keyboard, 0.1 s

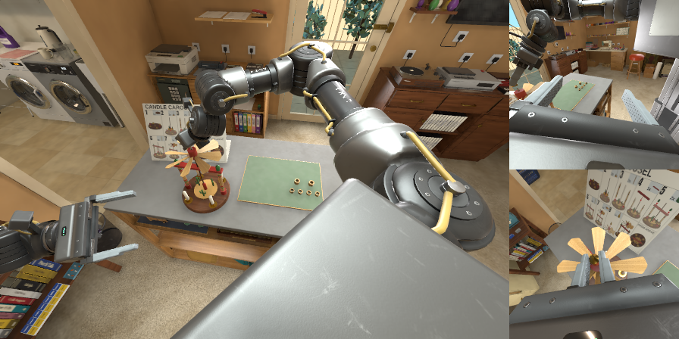R -231 429 492, -54 71 45, 65 0 76, 17. L -281 388 179, 95 7 31, 28 29 -92, 110. Base. Head -39 50. Camera 756, 0 76 64, 100 0 0

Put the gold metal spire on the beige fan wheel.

R> x8
